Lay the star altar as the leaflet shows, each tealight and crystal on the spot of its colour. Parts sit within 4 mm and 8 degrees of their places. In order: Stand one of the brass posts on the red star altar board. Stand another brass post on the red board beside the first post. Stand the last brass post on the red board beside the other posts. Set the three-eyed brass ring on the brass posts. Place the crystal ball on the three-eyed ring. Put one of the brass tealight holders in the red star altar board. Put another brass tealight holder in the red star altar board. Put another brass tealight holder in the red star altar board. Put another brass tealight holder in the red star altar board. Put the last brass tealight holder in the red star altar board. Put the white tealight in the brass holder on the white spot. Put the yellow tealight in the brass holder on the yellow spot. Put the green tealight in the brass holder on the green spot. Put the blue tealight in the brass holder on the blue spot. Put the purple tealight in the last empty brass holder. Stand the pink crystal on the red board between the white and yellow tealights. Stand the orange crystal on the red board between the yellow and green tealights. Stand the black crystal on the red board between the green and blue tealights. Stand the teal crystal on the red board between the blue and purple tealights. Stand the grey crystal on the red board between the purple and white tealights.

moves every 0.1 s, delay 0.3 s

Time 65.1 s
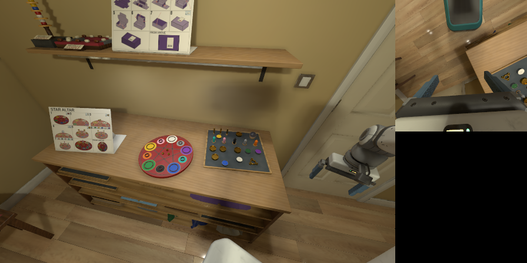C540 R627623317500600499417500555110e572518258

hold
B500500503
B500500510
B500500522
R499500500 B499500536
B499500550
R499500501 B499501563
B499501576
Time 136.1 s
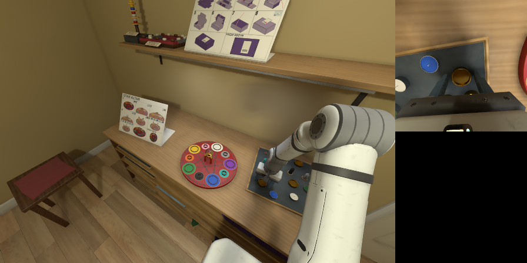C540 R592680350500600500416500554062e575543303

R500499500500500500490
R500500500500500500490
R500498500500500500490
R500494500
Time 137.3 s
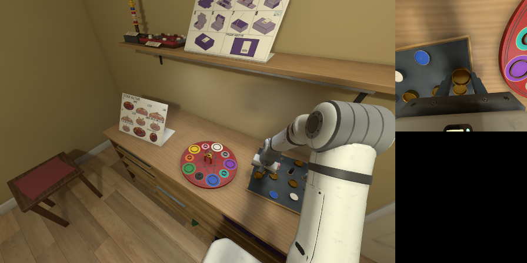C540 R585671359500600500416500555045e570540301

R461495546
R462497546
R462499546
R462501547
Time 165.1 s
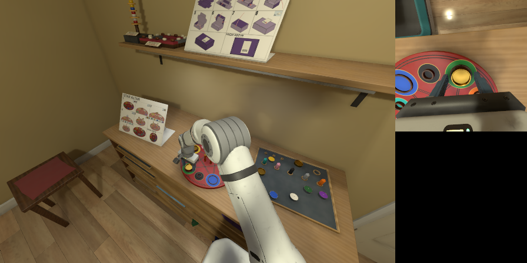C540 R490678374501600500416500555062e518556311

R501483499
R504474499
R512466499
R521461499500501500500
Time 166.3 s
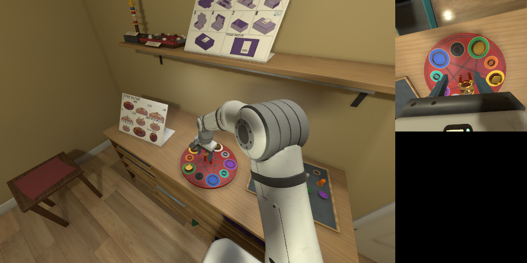C540 R515650373500600501424499565062e534538299

R555496497499520500500
R554499498500520499500
R555502497500519499500
R555505497500519500500
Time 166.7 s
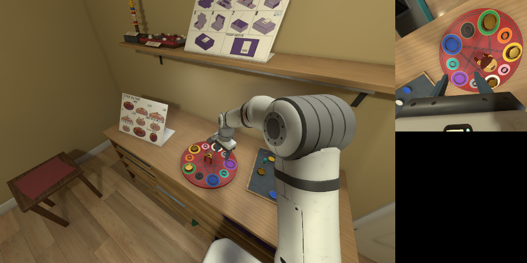C540 R537646372499600500443500582062e545533295

R557509497500519500500
R557512497500518499500
R556516497500515499500
R554520498500513500500
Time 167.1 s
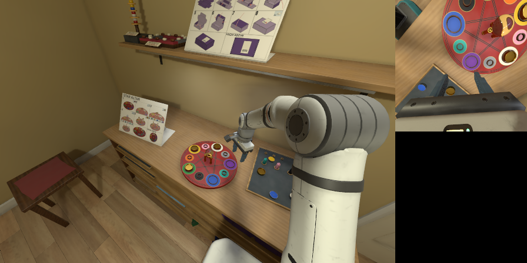C540 R559647370499600500467499594062e554533295

R551526498500510500500
R547531498500507499500
R537535498500504499500
R527535499
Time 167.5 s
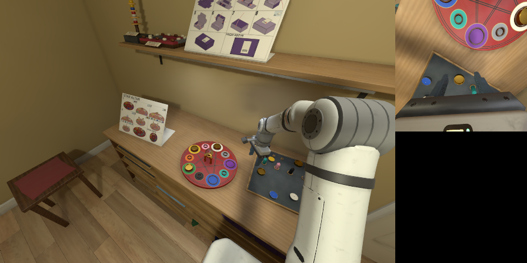C540 R582654369499600500487500599062e564535297

R516532500
R508527500
R503519500
R501512500
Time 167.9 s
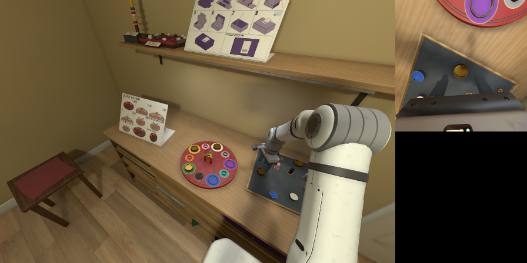C540 R595668369500600500492500600062e573543304

R500506500
hold
hold
hold
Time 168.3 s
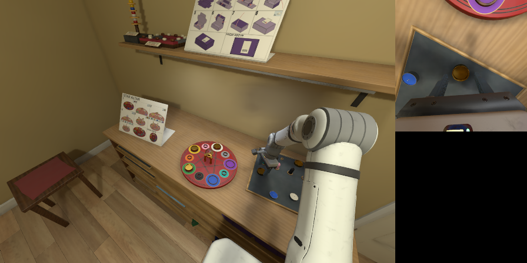C540 R597675369500600500492500600062e576547308

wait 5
R500502499
R500505499
R501509499
R501511500
R500510500
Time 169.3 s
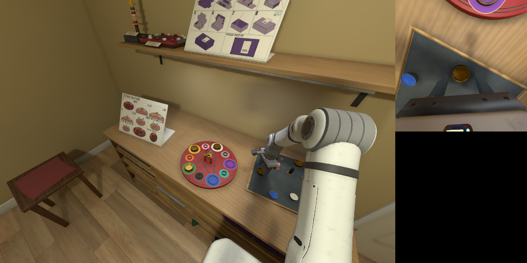C540 R597676368500600500492500600062e576548308

R499507500
R500503500
R500501500
hold
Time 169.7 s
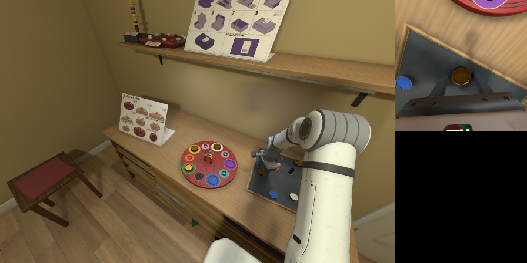C540 R597680368500600500492500600062e577550310

hold
R500499500500500500460
R500499500500500500460
R500500500500500500460
R500500500500500500460
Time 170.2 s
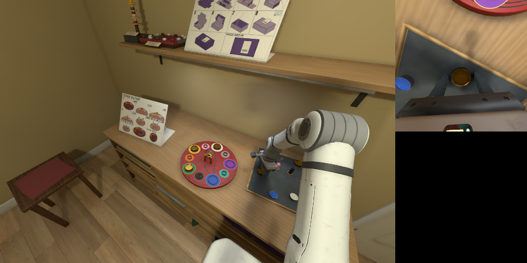C540 R597680368500600500492500600062e577551310

R500500500500500500460
R500500500500500500490
R500498500500500500490
R500494500500500500490
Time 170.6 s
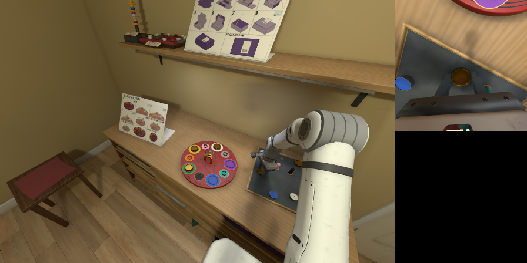C540 R597680368500600500492500600045e577551310

R497488499
R491483497
R480480495500498500500
R469480494500495500500
R459483492500491500500
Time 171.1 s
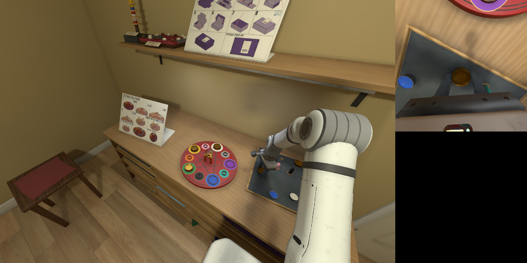C540 R596677368500600500492500600045e576549309

R453487491500486500500
R453491491500482500500
R456494492500481500500
R461496493499481501500
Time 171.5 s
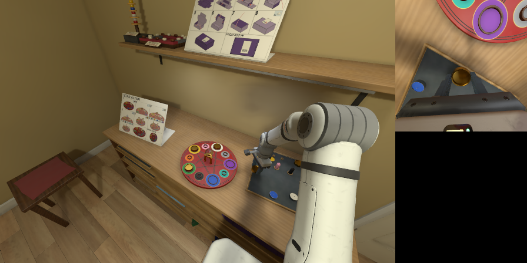C540 R583670366501600501484499599045e569543305

R463498493499481501500
R464499493500481500500
R464500493500481500500
R464500493500481500500
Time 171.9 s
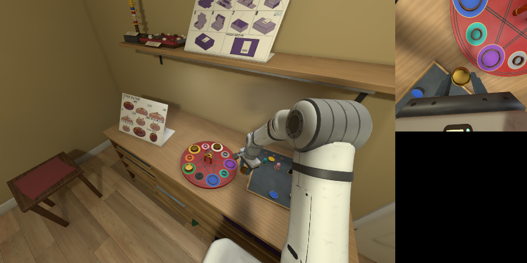C540 R566668363500600500458500591045e560538302

R463501493500481500500
R459502492500481500500
R455503492500481500500
R455504492500484501500
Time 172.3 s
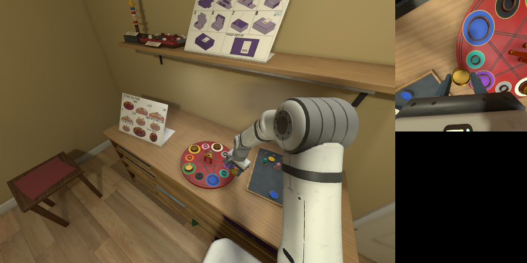C540 R552668360500600500436500577045e553537300

R457506491500488501500
R464508492500493501500
R472511494500496500500
R483511497
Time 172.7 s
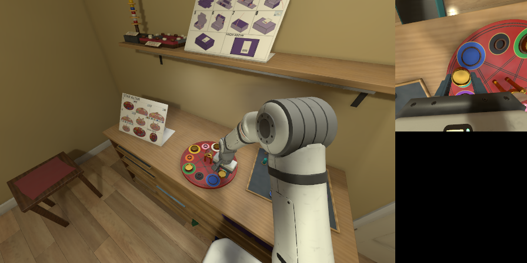C540 R534669357500600500419500559045e544537299

R493510499
R499507500
hold
hold
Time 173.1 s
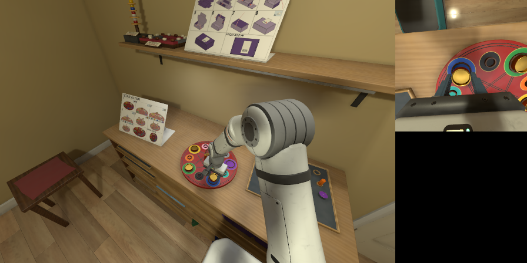C540 R524674355500600500416500555045e537539301

R500500500
hold
hold
hold
hold
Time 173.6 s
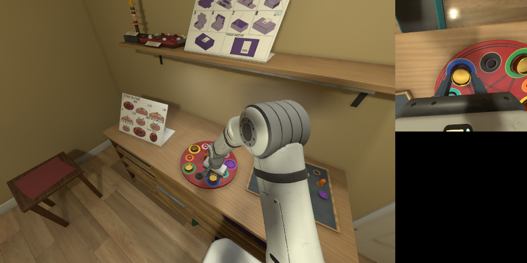C540 R524675355500600500416500555045e537540302

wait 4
R500500499
R500501499
R500503500
R500505500
R500506500
R500505499
R500503500
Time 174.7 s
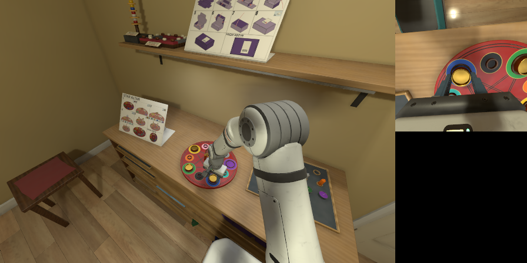C540 R524676355500600500416500555045e537540302

hold
hold
R500501500500500500516
hold
hold
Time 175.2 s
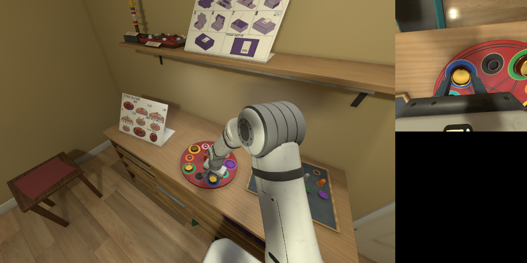C540 R524678355500600500416500555045e536541303

hold
R500498500
R500495500
R502490500
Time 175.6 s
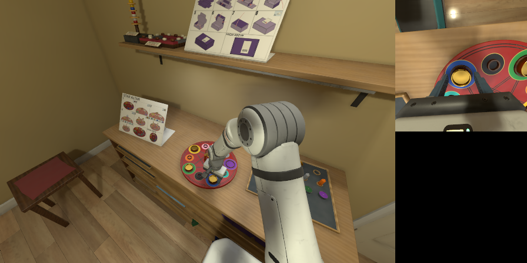C540 R524678355500600500416500555061e536541303

R508484501
R517481503
R529480506
R541482508
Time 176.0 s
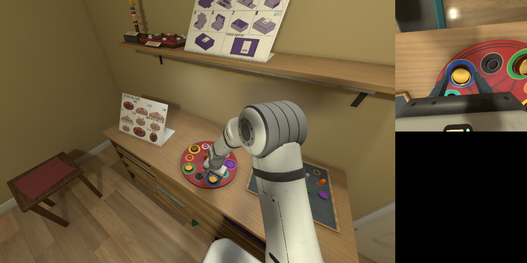C540 R525676355500600501416500555061e537540302

R549484511
R554487511
R556489512
R557491512
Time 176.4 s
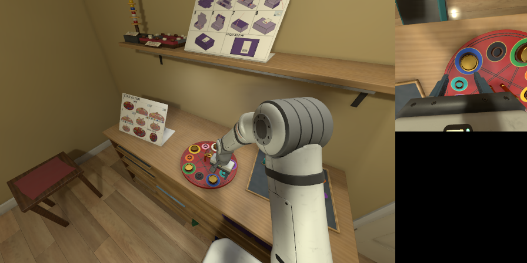C540 R535669357500600501416499555061e543536299

R557493512
R557494511
R557495512500500499500
R557497512
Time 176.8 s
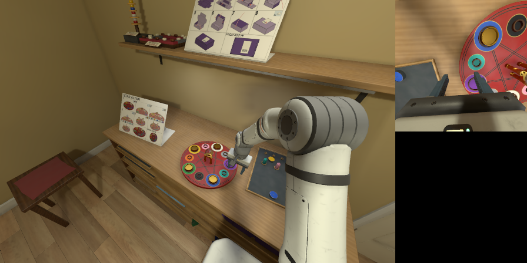C540 R557664362499600500416499555061e555536299

R557498512
R557499511
R556499511
R556501512
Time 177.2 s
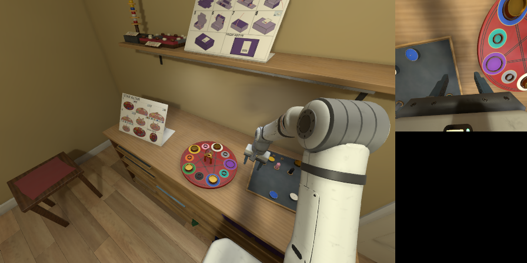C540 R580662366499600500416499555061e566538300

R557501512
R557502512500500499500
R557503512
R557504512
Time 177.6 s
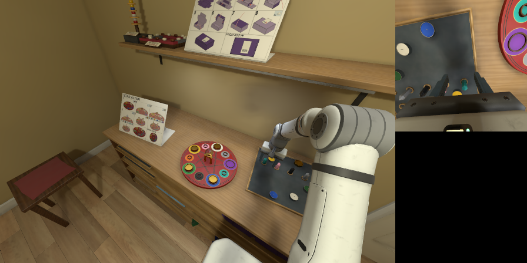C540 R602662371499600500416499555061e577543303

R557505512
R556506512
R555508511
R553510511
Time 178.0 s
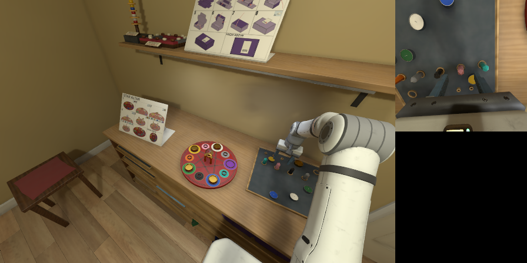C540 R625663376500600500416500555061e589552307

R547512510
R539513508
R528515506
R517516504
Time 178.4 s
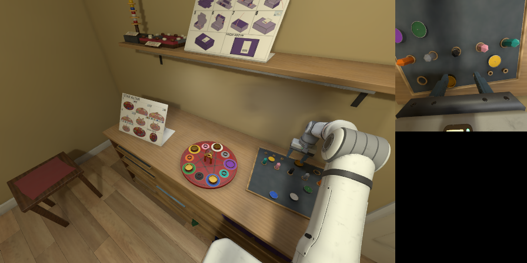C540 R647666380499600500416500555061e601566310

R507514502
R502510500
hold
R500502500
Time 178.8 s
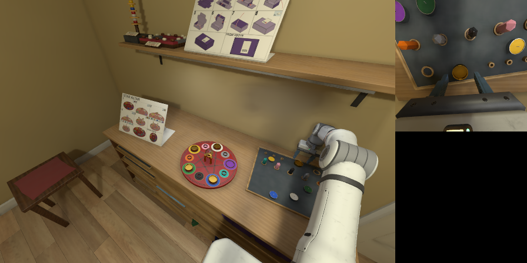C540 R660673383500600500416500555061e608580313

hold
hold
hold
hold
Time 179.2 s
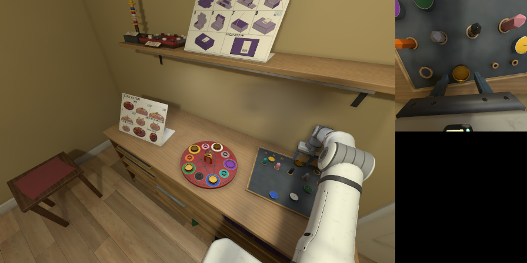C540 R660675383500600500416500555061e608581313

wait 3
R500502500
R500505500
R500509499
R500511499
R500510500
R500507500
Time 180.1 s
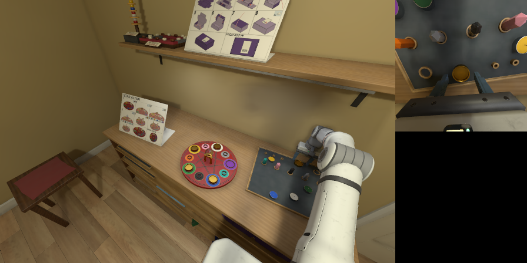C540 R660676383500600500416500555061e609582314

R500503500
hold
hold
R500499500500500500460
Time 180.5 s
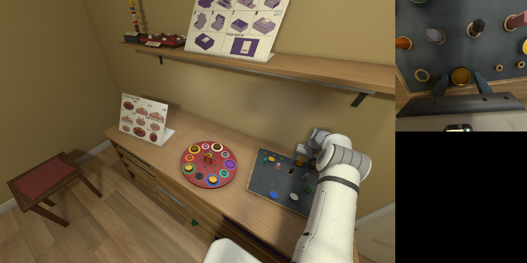C540 R660680383500600500416500555061e609584314

R499499500500500500460
R500500500500500500460
R500500500500500500460
R500500500500500500490
R500500500500500500490
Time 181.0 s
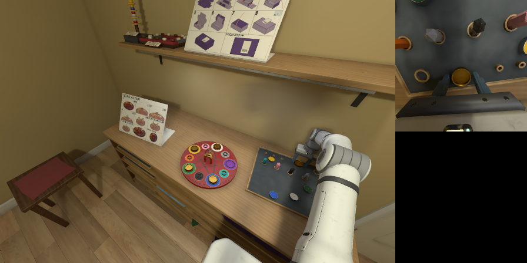C540 R660680383500600500416500555051e609584314

R500499500500500500490
R500496500
R499491500
R494482499
R487475499
